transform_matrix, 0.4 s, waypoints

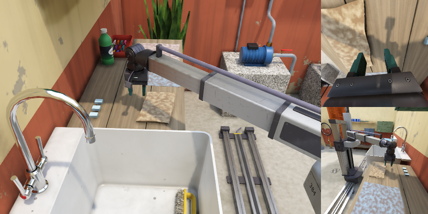R 706 -546 887, 0 0 -100, 100 0 0, 47. Base. Camera 550 457 1559, 4 -80 -60, -100 -5 0
matrix: 0.001 1.000 0.004 0.706 1.000 -0.001 -0.002 -0.546 -0.002 0.004 -1.000 0.887; gripper: 0.047
base: 0.000 0.000 0.000

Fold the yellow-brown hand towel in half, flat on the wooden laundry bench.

matrix: 0.001 1.000 0.003 0.706 1.000 -0.001 -0.002 -0.546 -0.002 0.003 -1.000 0.923
